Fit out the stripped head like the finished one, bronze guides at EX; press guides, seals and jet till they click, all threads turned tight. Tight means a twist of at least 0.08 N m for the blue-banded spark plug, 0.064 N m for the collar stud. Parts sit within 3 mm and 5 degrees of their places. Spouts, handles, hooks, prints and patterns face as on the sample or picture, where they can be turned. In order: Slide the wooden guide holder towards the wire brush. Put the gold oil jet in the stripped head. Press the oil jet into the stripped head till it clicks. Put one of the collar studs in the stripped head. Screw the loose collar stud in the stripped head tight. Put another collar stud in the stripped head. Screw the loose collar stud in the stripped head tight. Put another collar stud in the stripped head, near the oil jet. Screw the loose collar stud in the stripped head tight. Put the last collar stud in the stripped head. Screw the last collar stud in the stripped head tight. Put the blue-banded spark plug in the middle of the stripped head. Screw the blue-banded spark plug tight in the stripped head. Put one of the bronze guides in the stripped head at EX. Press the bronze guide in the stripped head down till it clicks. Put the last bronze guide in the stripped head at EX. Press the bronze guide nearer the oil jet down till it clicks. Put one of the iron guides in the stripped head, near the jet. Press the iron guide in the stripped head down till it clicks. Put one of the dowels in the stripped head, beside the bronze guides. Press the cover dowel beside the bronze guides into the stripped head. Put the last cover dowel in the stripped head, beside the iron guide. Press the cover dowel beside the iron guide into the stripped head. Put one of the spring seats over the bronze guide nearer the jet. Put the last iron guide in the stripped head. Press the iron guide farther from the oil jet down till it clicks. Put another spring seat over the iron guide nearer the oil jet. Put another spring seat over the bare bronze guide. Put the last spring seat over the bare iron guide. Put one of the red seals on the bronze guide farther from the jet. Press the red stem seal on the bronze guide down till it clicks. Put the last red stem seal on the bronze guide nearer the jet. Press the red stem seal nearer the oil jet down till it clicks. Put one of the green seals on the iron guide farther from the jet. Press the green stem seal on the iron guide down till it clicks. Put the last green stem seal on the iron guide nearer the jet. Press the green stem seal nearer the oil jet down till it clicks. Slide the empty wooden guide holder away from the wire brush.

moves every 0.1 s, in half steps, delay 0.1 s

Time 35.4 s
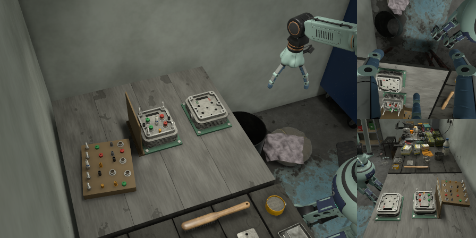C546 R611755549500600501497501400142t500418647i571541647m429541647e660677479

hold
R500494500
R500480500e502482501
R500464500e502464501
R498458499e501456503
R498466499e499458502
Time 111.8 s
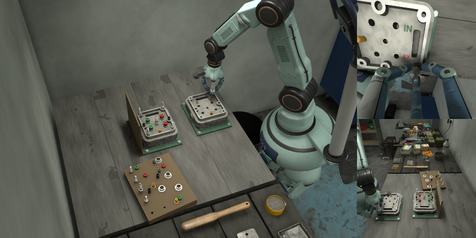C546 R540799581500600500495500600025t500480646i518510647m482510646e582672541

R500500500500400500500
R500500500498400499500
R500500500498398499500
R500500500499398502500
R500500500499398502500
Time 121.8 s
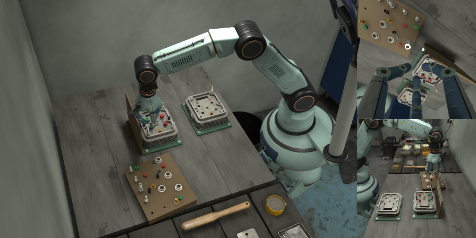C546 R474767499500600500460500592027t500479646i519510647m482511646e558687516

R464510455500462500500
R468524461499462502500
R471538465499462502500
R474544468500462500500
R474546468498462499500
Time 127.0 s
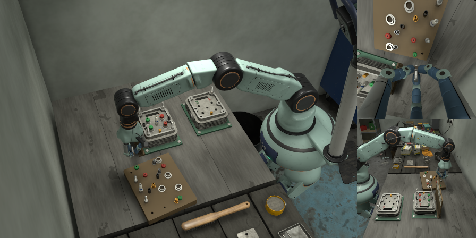C546 R459784483500600499403499477009t500487646i510506646m489506646e540711506

R538418561500464500500t500511494i485491491m514492491
R538424561500466500500t500512494i484490490m515491491
R540444561501466498500
R541470564501464498500
R545500572501464498500
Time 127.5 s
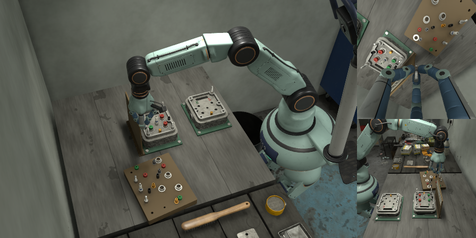C546 R469766500500600500416500446009t500487646i510506646m489506646e553693515

R552522581500464500500
R554532586500464500500
R556534587500464500500
R555536584503466499500
R555534584503466499500
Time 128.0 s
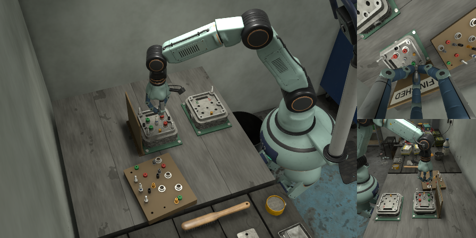C546 R484773523500600499439499421009t500487646i510506646m489506646e564681523

R554534586500464500500
R556534587500464500500
R555534584500464500500
R553534584500464500500
R554534586503464499500
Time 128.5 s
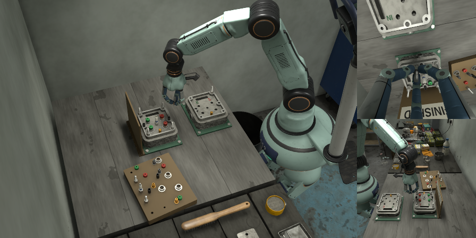C546 R499782546500600499469499405008t500487646i510506646m489506646e572676530

R555534584503464499500
R553536582502464501500
R549538578500464500500
R535536557500466500500
R525530536502468501500
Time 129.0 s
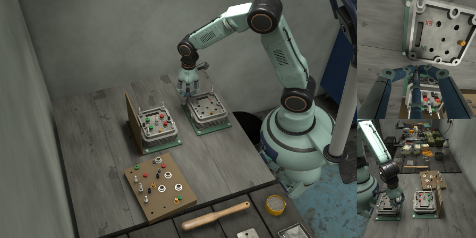C546 R513793569500600499502499400008t500487646i510506646m489506646e573676537

R512516518503478499500t500510495i487492492m512493493
R503506503t500508496i490493494m510494495
hold
hold
R501502498502500501500m510494494
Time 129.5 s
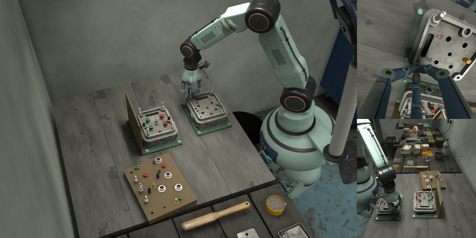C546 R515796572500600500515500401009t500487646i510506646m489506646e572677540

R501504496504500501500
R501504496
R501504498
R500506500
R500506500
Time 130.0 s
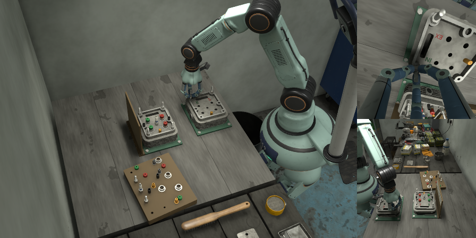C546 R515797571500600502515502401009t500487646i510506646m489506646e572677539

R500506500
R500506500
hold
R500502500t500510495i488493493m511493493
Rt500511494i486492492m513492492
Rt500512493i485491490m514491491
R500502500500502500500
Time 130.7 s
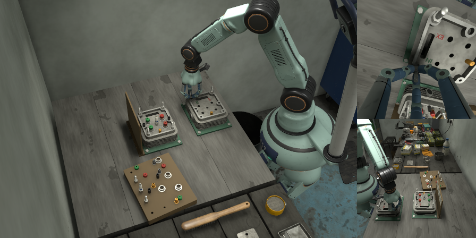C546 R515798571500600502515502401009t500487646i510506646m489506646e571677540

R500502500498512499500t500512494
R499502502496530499500i485491491
R499502502498562499500
R500502500500588500500
R500502500500602500500
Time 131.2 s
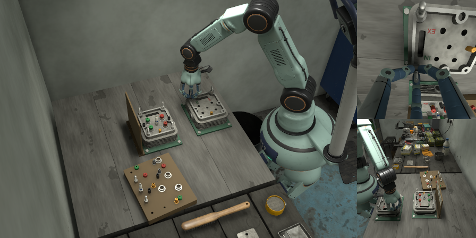C546 R515798571500600500481500402008t500487646i510506646m489506646e571678540

R500502500500604500500
R500502500501606498500
R500502500501604498500
R502502501500606500500
R502500501500606500500
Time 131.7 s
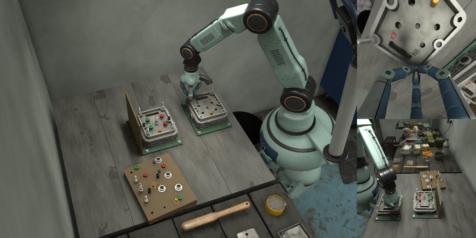C546 R515798571500600500408500461008t500487646i510506646m489506646e571678540

R500500500501606498500
R500502500501604498500
R502502501500606500500
R503500499500606500500
R501500498501604498500
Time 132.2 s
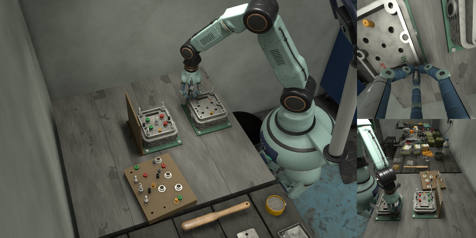C546 R515798572500600500418500557008t500487646i510506646m489506646e571678540

R501502498501604498500
R501500498502602501500
R501500498502604501500
R501500498500604500500
R501500498500604500500
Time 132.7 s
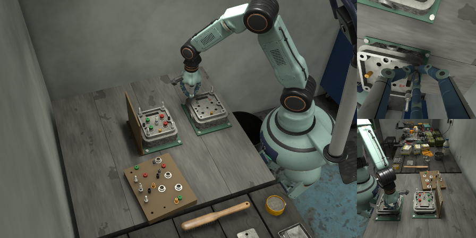C546 R515798572500600500503500600008t500488645i510506646m489506646e571677540

R501500498501604498500
R501500498501604498500
R501500498500604500500
R501500498500606500500
R501500498500604500500
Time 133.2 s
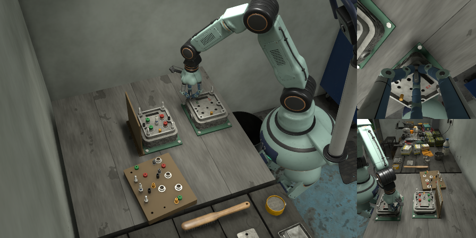C546 R515798572500600500585500552008t500487646i510506646m490506646e571677540

R499500497500600500500t500509496i488493493m511493494
R499500497501584498500t500503499i496498498m504498498
R498500499501562498500t500499500i501501500m499500500
R500500500500534500500t500497500i502502500m497501500
Rt500495500i504502500m495502500
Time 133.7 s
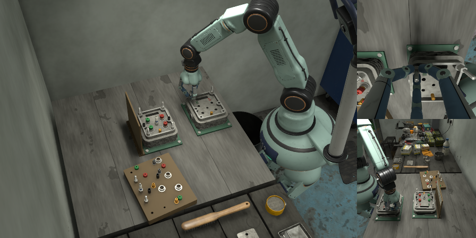C546 R515798571500600500598500479012t500486646i512507647m489507646e571678540

Rt500493500i506504500m494503500
Rt500495501
R498500499500492500500i503502500
R498500499500456500500
R500500500500420500500
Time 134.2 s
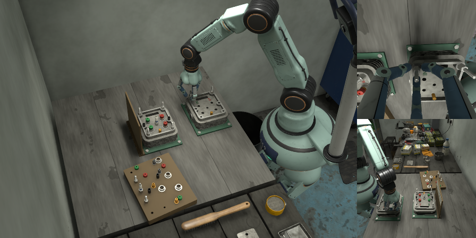C546 R515798571500600500599500484025t500479647i518510647m483510646e571677540

R500500500500404500500t500501500
R500500500499400502500
R500500500499398502500
R500500500500398500500
R500500500500400500500
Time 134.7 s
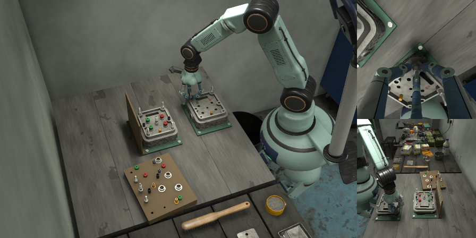C546 R515798571500600500572500569025t500480647i518510647m482510646e571677540

R500500500498398499500
R500500500498398499500
R500500500499398502500
R500500500499400502500
R500500500500398500500
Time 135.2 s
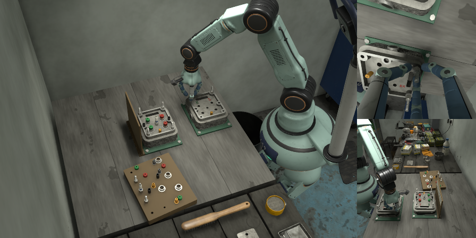C546 R515798571500600500483500599025t500480647i518510647m482510646e571678540

R500500500500400500500
R500500500500400500500
R500500500500398500500
R500500500498398499500
R500500500498400499500
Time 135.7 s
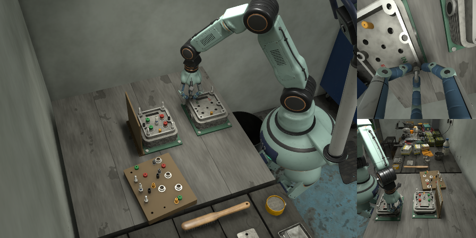C546 R515798571500600500409500542025t500480647i518510647m482510646e571677540

R500500500499400502500
R500500500499400502500
R500500500500398500500
R500500500500398500500
R500500500500400500500
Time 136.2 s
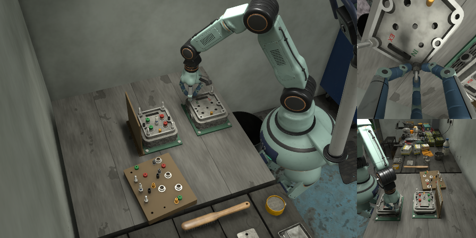C546 R515798571500600500414500450025t500480647i518510647m482510646e571678540

R500500500500398500500
R500500500500398500500
R500500500500400500500
R500500500499404502500t500506500i495497500m503498501
R500500500497418501500
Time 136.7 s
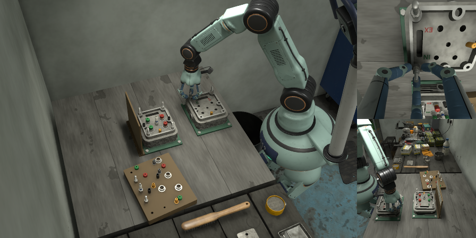C546 R515798571500600500492500400025t500480647i518510647m482510646e571678540

R500500500500440500500t500506500m504498500
R500500500500468500500t500506500i495497500m505497500
R500500500500490500500t500501500i495497500m505497500
Ri495497500m505497500
Rt500500499i499500500
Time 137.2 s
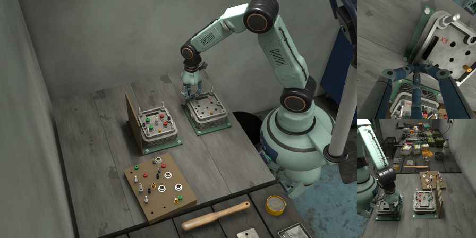C546 R515798572500600500529500404012t500486648i512507648m488507647e571677540

R500500500500506500500t500508497i493496496m506496496
R500500500500542500500t500514494i487492491m512493492
R500500500500582500500t500515493i484491490m514492491
R500500500501598498500t500512495i487492492m512493493
R500500500501600498500t500513494i485491491m513492492
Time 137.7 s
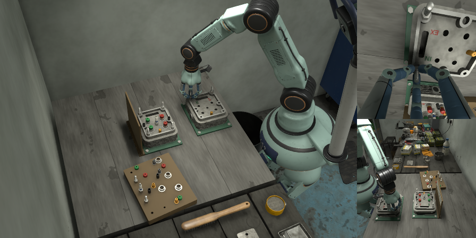C546 R515798572500600500488500401009t500488647i511506647m489506647e571677540

R500500500500602500500t500514493i484490490m515491490
R500500500500602500500i483490489m516490490
R501500498501602498500
R501500498501600498500i483489489
R500500500500602500500
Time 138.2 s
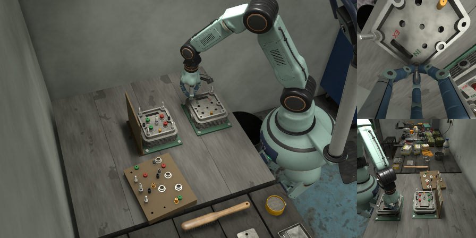C546 R515798571500600500412500453008t500488647i510506647m489506647e571678540

R500500500500602500500
R500500500500602500500
R500500500501602498500
R500500500501600498500
R500500500502602501500
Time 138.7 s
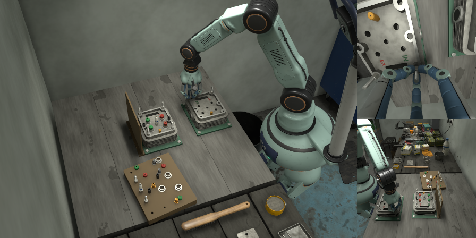C546 R515799572501600500411501546008t500488647i510506647m489506647e571678540

R501500498502602501500
R501500498500602500500
R500500500500602500500
R500500500500600500500
R500500500501600498500
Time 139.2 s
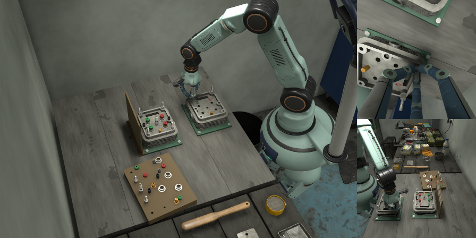C546 R515799571500600500488500599008t500488647i510506647m489507647e571678540

R500500500501602498500
R500500500500600500500
R501500498500600500500
R501500498500602500500
R500500500501602498500
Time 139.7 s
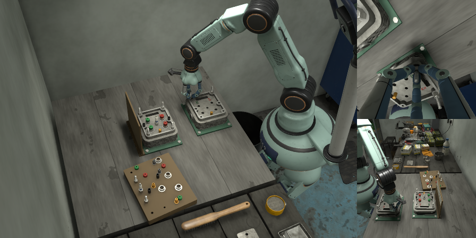C546 R515799571500600500575500567008t500488647i511506647m490507647e571678540

R500500500501602498500
R501500498501600498500t500511495i487492493m512492493
R501500498502582501500t500504499i496497498m504497498
R501500498502560501500t500499500i501501500m499501500
R500500500500532500500t500497500i503502500m497502500
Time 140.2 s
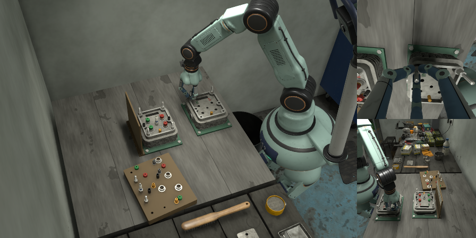C546 R515799571499600500599501486010t500487648i511506647m489507647e571678540

Rt500495499i504503499m495502499
Rt500492499i506504499m492504500
Rt500494499m495502500
Rt500497500i503502500
R500500500500490500500i501500500
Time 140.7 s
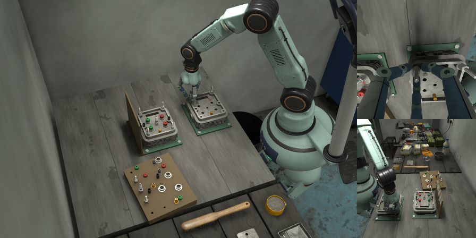C546 R515799571500600500597500478025t500479647i518510646m482510647e571678540

R500500500500454500500
R500500500500418500500
R500500500500402500500
R500500500500398500500
R500500500500398500500
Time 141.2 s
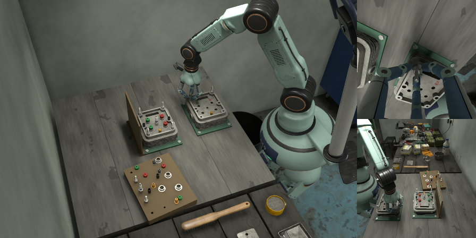C546 R515799571500600500592500539026t500479647i518510646m482510647e571678540

R500500500498398499500
R500500500497398501500
R500500500499400502500
R500500500500400500500
R500500500500398500500
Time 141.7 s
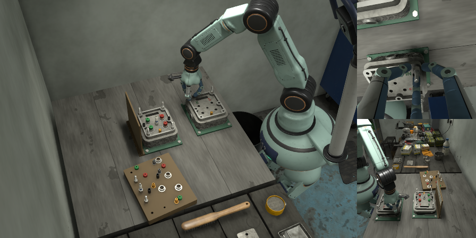C546 R515799571500600500521500598026t500479647i518510646m482510647e571678540

R500500500499398502500
R500500500499400502500
R500500500500400500500
R500500500500398500500
R500500500498398499500
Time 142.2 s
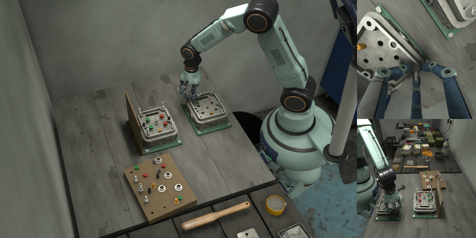C546 R515799571500600500431500573026t500479647i518510646m482510647e571678540

R500500500498398499500
R500500500500398500500
R500500500500398500500
R500500500500398500500
R500500500499400502500
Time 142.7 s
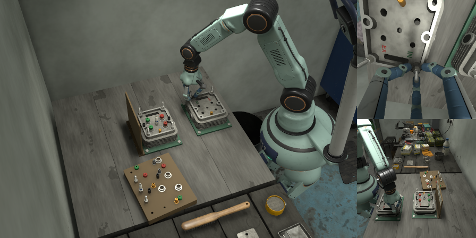C546 R515799571500600500401500484026t500479647i518510646m482510647e571678540

R500500500499398502500
R500500500500398500500
R500500500500400500500
R500500500500398500500
R500500500500398500500
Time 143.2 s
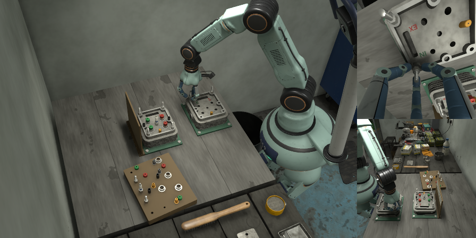C546 R515799571500600500457500410026t500479647i518510646m482510647e571678540

R500500500500404500500t500506500i496498500m504498500
R500500500500422500500
R500500500500442500500t500506500i496498500m504498500
R500500500500470500500t500506500i496498500m505497500
Rt500506500i496498500
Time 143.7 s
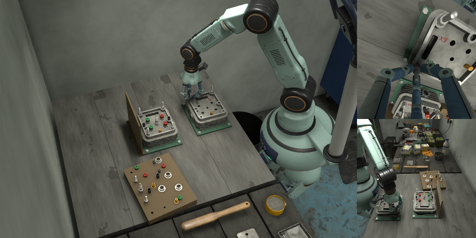C546 R515799571500600501528501404016t500485647i515508647m486508647e571678540

Rt500501499i496498500m505497500
R501500498500500500500i496498500m501500500
R501500498500510500500t500506497i496498498m505497497
R500500500500546500500t500513495i490495494m511494493
R500500500500584500500t500514495i489494493m512493493
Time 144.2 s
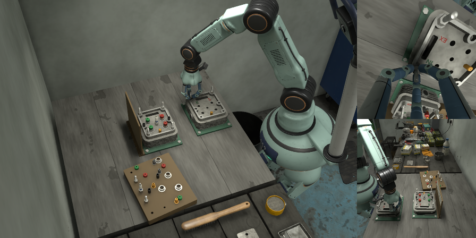C546 R515799571500600501521501402011t500486647i512506647m488507647e571678540

R500500500500598500500t500513494i489494493m512492493
R501500498500602500500t500513494i487492492m514491492
R501500498500602500500t500514493i486491491m515490490
R501500498500602500500t500515492i485491490m516489489
R499500497500602500500
